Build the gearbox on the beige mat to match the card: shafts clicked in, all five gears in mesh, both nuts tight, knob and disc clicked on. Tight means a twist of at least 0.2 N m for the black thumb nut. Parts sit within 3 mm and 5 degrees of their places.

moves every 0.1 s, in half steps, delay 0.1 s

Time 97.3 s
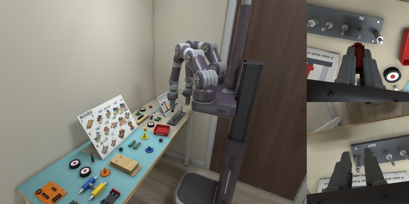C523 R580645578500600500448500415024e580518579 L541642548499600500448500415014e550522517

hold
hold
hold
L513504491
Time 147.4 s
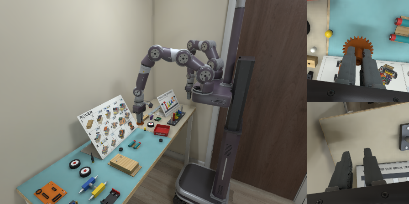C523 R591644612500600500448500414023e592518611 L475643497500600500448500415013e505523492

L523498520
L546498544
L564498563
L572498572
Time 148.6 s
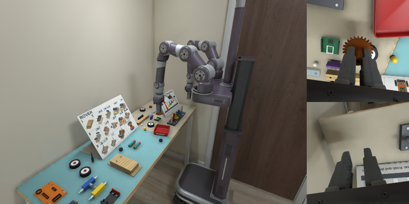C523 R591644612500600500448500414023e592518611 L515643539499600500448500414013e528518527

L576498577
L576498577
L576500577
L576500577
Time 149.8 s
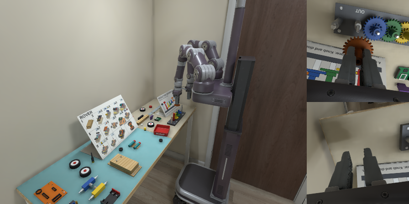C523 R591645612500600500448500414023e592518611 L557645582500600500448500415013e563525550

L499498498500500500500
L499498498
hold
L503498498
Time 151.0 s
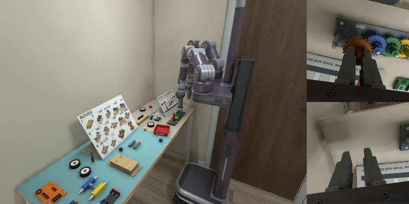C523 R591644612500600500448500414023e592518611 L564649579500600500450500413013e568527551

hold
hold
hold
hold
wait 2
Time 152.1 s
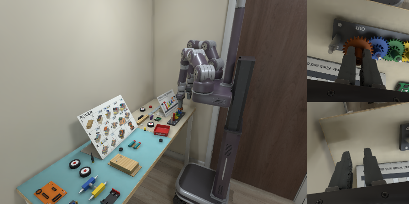C523 R591644612500600500448500414023e592518611 L563654579500600500450500413013e567531552

L501512497
L501512497
hold
hold
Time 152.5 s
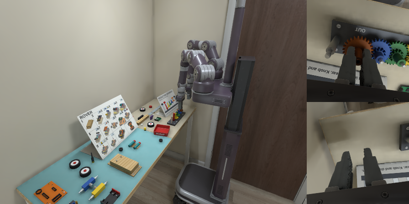C523 R591644612500600500448500414023e592518611 L563657579500600500450500413013e567534553

hold
L501500497500500500514
L501500497500500500510
hold
hold
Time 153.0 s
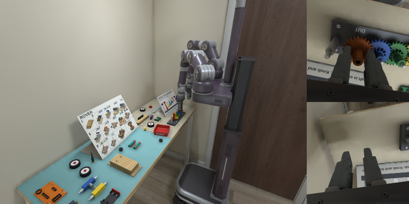C523 R591644612500600500448500414023e592518611 L563657579500600500450500413023e567535553

hold
L501496497
L501482497
L501456497
R486490497500492500500 L493446483
R462478497500478500500 L479456454
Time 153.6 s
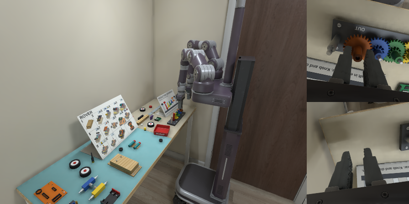C523 R591645612500600500448500414023e592518611 L563653579500600500450500413023e567531552

R436464497500464500500 L464472428
R415456499500456500500 L454486413
R408452499500450500537e468468449 L452494407e474488486
R407452497500448500500 L452496407500502500500e447484475
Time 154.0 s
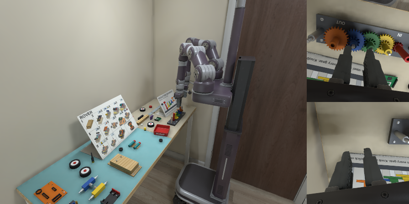C523 R578638612500600500470500405023e586512604 L557646566500600501450500413023e561522546

R407452497500448500500 L454494410
R411454497500452500500 L457494414
R410458498498452501500 L458496415
R404466497498448501500 L454496413
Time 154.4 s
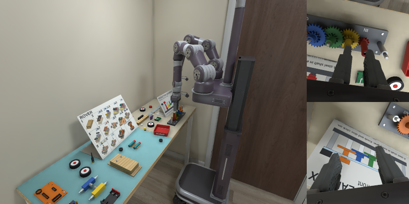C523 R558628612501600500508500400060e580507595 L547646546500600501449501414023e550518540

R398474499501444502500 L452496410
R396484500501444502500 L453496409
R395492498498442501500 L453496409
R395496498498442501500 L455498407498502501500
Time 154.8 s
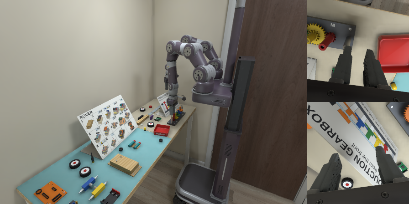C523 R536622612501600500547500412060e572509591 L536645527500600501449501414023e536517528

R401508499501446502500 L455498407
R411530500501450502500e472532497 L453496409e480496391
R432554500499462503500 L454496410
R461582500501478502500 L457496411
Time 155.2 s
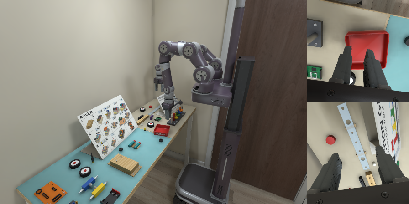C523 R513626611501600500581499441060e558524590 L525644505500600502448501414023e523517502

R484592501501490502500 L460496419
R494578502 L467496436
R499554503499498503500 L478496457
R504526502 L489498481
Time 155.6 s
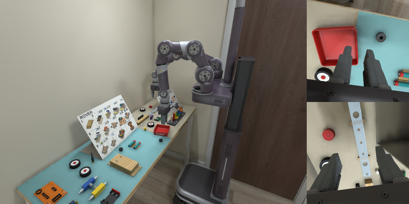C523 R508641611501600500585499448060e554537591 L517644490500600501448501414023e519516490

hold
R503498501501502502500
R503498501 L503498501
hold
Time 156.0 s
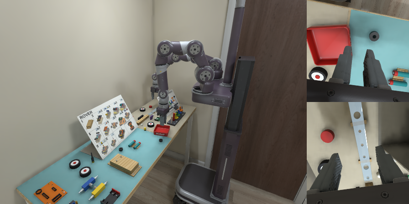C523 R508645611500600500585500448060e554539591 L516644488500600500448500414023e519516487

hold
hold
R503498501 L502498503
hold
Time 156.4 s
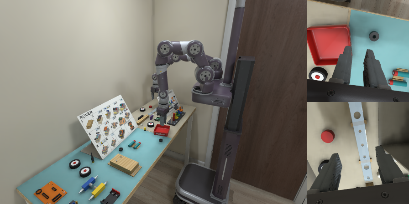C523 R508645611500600500585500448060e554539591 L516644488500600500448500414023e519516488

hold
R503498501
hold
R503500501500500500503
R505518504
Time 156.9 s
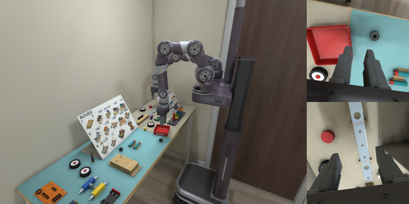C523 R508645611500600500585500448060e554539591 L516644488500600500448500414023e519516488

R507540507500500500495
R507562507
R506576506
R507578503
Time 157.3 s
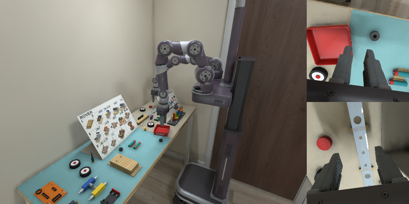C523 R509655613501600500585499448058e554547592 L516644488500600500448500414023e519516488

R503566501501498502500
R502554499
R502540499
R502524499
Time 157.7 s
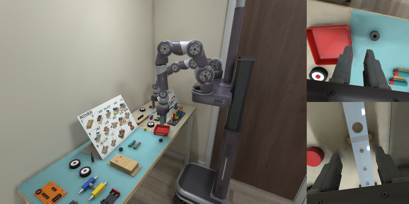C523 R509669613501600500586499448058e554561593 L516644488500600500448500414023e519516488

hold
hold
R503496501501500502460
R503498501500500500460
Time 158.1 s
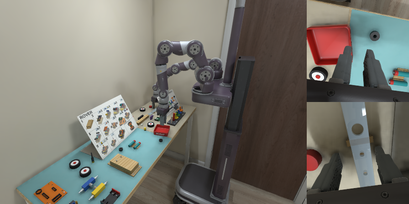C523 R509671613500600500586500448055e554565592 L516644488500600500448500414023e519516488

R503498501500500500460
hold
hold
hold
R502474499 L481500518
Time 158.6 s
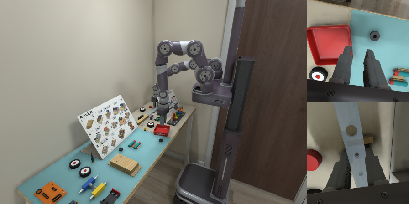C523 R509671613500600500586500448027e554565593 L516644488500600500448500414023e519516488

R502448499 L458500538
R502438499 L445500551
R503438501 L439500556500502500540
R503448501 L449500546501502502540
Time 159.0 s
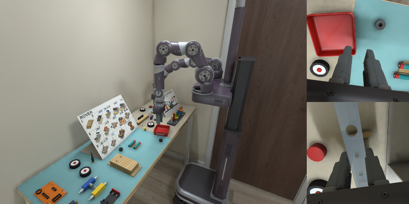C523 R509663613499600501586501448027e554555593 L508644495500600500449500414023e518517493

R502462499 L465500533501500502540
R502474499 L475498524501500502537
R502476499 L477498520
R501474502 L478500522
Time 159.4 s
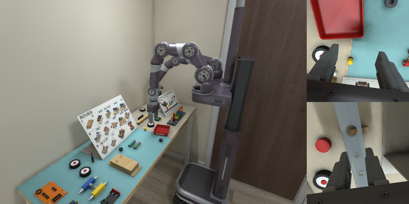C523 R510655613500600500586500448027e554547592 L499645503500600500448500415078e516519498

R503476501 L478500522
R503464501 L465500533
R502446499 L442500553
R502432499 L430500564
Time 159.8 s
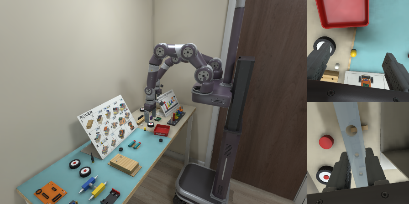C523 R510649613500600500586500448027e554542592 L492645509500600500448500415090e515521501

R502430499 L426502566
R502430499 L435500558
R502430499 L451500545
R504434499 L472498526
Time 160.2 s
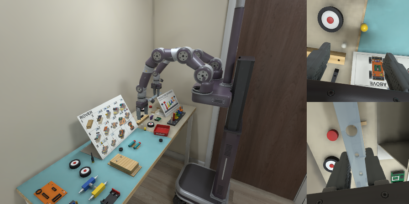C523 R509634613499600501586501448027e557530591 L477646523500600500448500415090e511529508

R504442499
R502458499
Le479492509
hold
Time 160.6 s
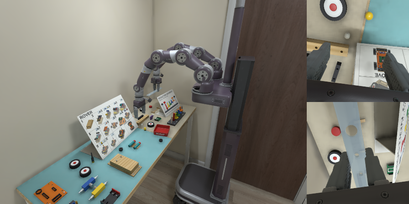C523 R510622613500600500586500448027e559522590 L473645526500600500448500415090e511531509

hold
R503498501
B499503500
B497511500
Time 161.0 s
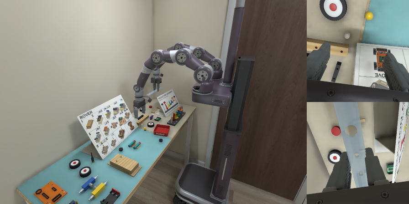C523 R509622613500600500586500448027e559522590 L473646526499600500448500415090e511531509

B495523500
B493534500
B491543500
B488551500
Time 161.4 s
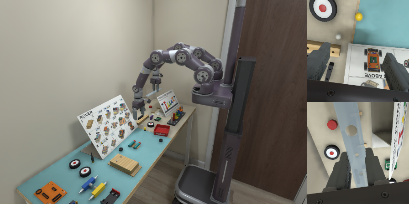C523 R507623605500600500586500448027e556522581 L471645518499600500448499415090e508531500

B487558501
L503498501 B486562501
B486563500
B486564500
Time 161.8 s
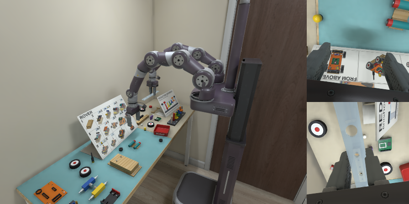C523 R499622580500600500586500449027e548522558 L462646493499600500448500415090e500531476

B486562500
B487558500
B489550501
B490543501
